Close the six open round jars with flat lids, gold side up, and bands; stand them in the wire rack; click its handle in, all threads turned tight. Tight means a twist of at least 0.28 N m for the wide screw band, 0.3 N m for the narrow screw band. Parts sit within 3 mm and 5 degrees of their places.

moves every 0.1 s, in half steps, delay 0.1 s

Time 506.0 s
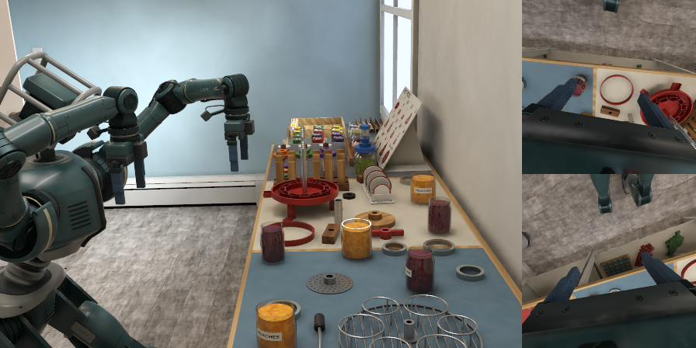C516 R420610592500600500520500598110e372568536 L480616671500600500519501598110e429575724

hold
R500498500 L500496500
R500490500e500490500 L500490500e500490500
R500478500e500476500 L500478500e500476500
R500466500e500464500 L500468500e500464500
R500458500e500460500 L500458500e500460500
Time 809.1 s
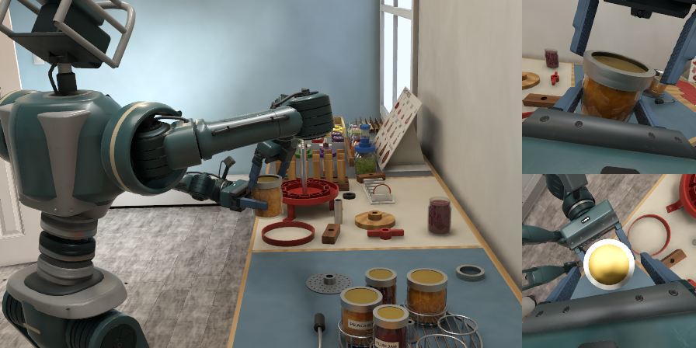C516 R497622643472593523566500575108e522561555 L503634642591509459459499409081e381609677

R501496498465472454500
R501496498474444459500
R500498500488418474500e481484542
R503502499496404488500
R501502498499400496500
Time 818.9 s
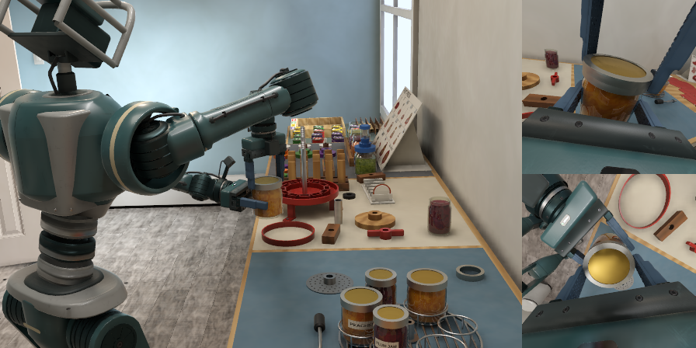C516 R497624643500600500586500551083e515552572 L502634642591508459459499409081e381609677

R500498500501612498500e493482502
R499500497501612498500
R499498497501610498500
R499498497500596500500
R500500500500578500500
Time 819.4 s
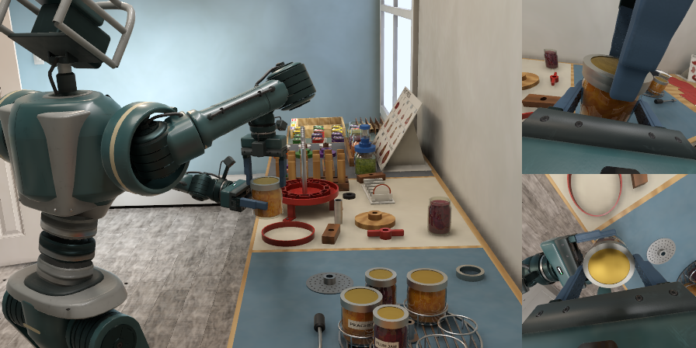C516 R497624643500600500589500455084e513548572 L502634642591508459458500409081e381609677

R500500500500562500500 L501498503500494500500
R500500500501548498500
R500500500500534500500e495488502 L500498500500494500500
R500500500500524500500
R500498500500514500500
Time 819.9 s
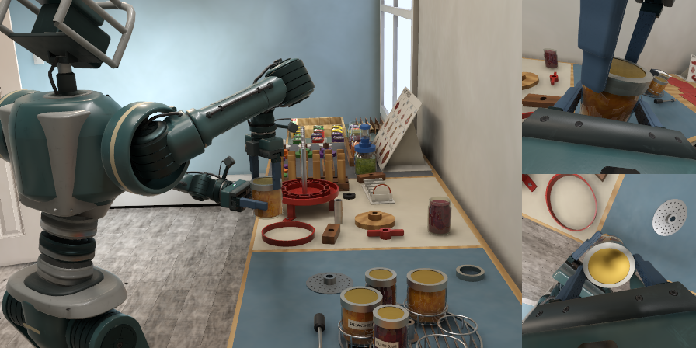C516 R497624643500600500557500418084e512546573 L502634642591509459459499409081e381609677

hold
hold
R500500500500502500515
hold
hold
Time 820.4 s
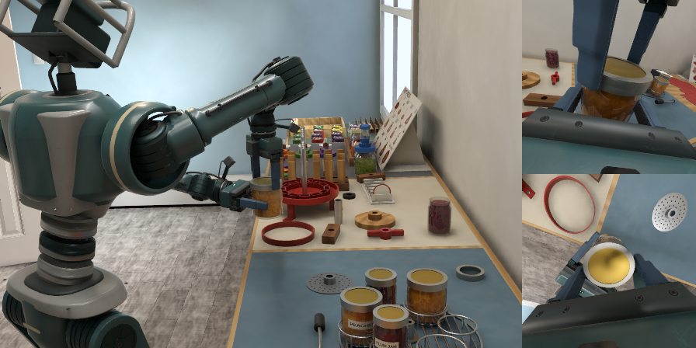C516 R497624643500600500552500415090e512546573 L503634642591509460460499408081e381610677

hold
L498496499500502500500
hold
R503500499500496500500
R503500499500480500500 L500498500
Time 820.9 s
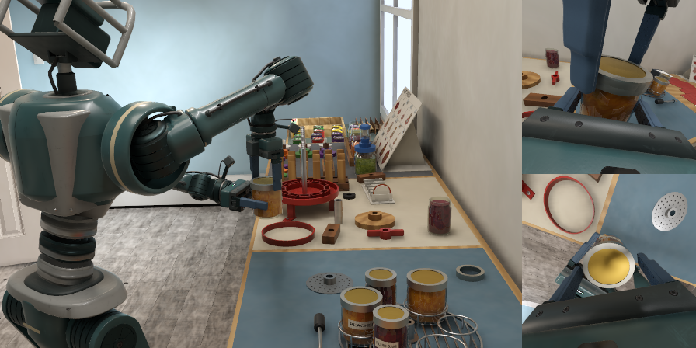C516 R497624643500600500552500415098e512546573 L502634642591509460460499408081e381609677

R500498500500458500500
R498498499500430500500
R498500499500408500500
R500502500500398500500
R500500500500400500500
